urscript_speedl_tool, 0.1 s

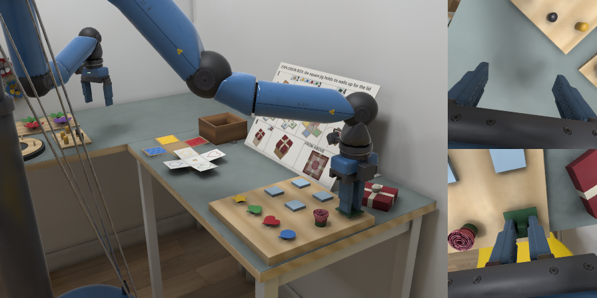R 272 486 850, 0 100 0, 87 0 48, 21. L -471 405 1520, 0 100 0, -86 0 51, 94. Base. Camera 533, -1 37 93, 100 3 0

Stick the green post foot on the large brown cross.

speedl(in_tool([0.000, 0.000, 0.000, 0.00, 0.00, 0.00]), a=5) # right
rq_move(218) # right
speedl(in_tool([0.000, 0.000, 0.000, 0.00, 0.00, 0.00]), a=5) # left
rq_move(0) # left
set_base([0.000, 0.000, 0.00])
